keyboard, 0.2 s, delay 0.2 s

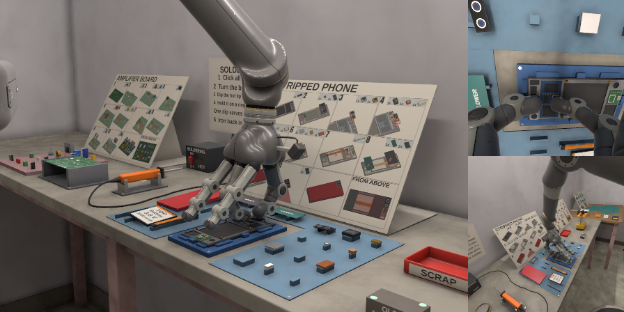R 32 287 888, -8 99 -7, -73 -10 -67, 11, tips 0 -18 157, 30 125 157, 0 16 161, -30 125 157. Base. Camera 308, 0 19 98, 100 0 0

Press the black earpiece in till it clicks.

> f1 w1 thumb 0 -1 0
